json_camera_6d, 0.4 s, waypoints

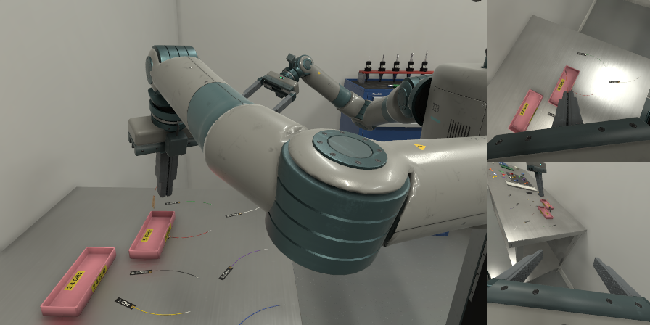R 34 -184 1152, -69 65 -33, -70 -47 53, 128. L -159 53 678, -20 75 63, 85 -18 50, 1. Camera 425, 0 -93 -36
{"right": {"position": [0.034, -0.184, 1.152], "rotation": [-0.192, -0.595, -0.780, -0.701, -0.474, 0.534], "gripper": 0.128}, "left": {"position": [-0.159, 0.053, 0.678], "rotation": [-0.490, -0.631, 0.602, 0.848, -0.184, 0.497], "gripper": 0.001}}

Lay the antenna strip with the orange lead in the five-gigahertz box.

{"right": {"position": [0.034, -0.184, 1.152], "rotation": [-0.192, -0.595, -0.781, -0.700, -0.475, 0.533], "gripper": 0.128}, "left": {"position": [-0.188, 0.060, 0.665], "rotation": [0.002, -0.740, 0.673, 0.991, 0.090, 0.095], "gripper": 0.005}}
